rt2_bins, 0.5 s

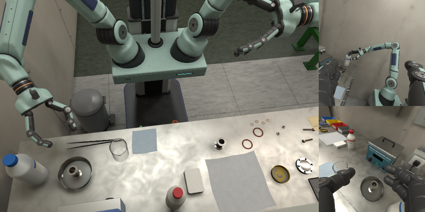R 592 -419 1143, 72 46 -52, 60 -79 14, 70, tips 0 -52 177, 15 41 178, -15 41 178. L 420 187 1414, -6 -100 -7, -91 2 42, 152, tips 0 92 177, 15 -91 178, -15 -91 178. Camera 955 -142 1876, -51 9 -86, 14 99 2

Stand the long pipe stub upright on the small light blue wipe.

0 146 133 86 104 161 73 187 128 143 126 128 116 126 128 116 127 128 128 128 128 128 128 0 128 128 128 128 128 128 128 128 128
